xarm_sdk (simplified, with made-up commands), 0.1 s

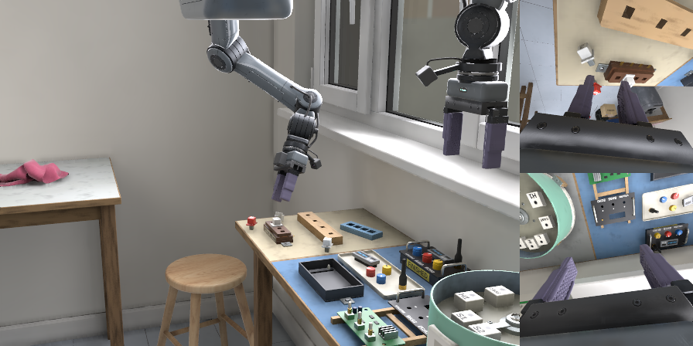R 293 -418 325, 0 0 -100, 0 100 0, 94. L 191 226 80, -41 -34 -85, 17 -94 29, 37. Base. Camera -331 -1217 534, 29 92 -25, 95 -30 0
right.set_servo_cartesian([293.1, -418.1, 324.9, -180.0, 0.0, -180.0])
right.set_gripper_position(850)
left.set_servo_cartesian([190.9, 225.9, 79.7, 160.9, 26.3, 1.8])
left.set_gripper_position(332)
base.move(0.0, 0.0, 0.0)

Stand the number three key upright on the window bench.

right.set_servo_cartesian([292.8, -418.4, 324.8, -179.9, -0.1, -179.9])
left.set_servo_cartesian([200.7, 244.9, 78.8, 170.2, 38.4, 24.9])
base.move(-0.1, 0.0, 0.0)
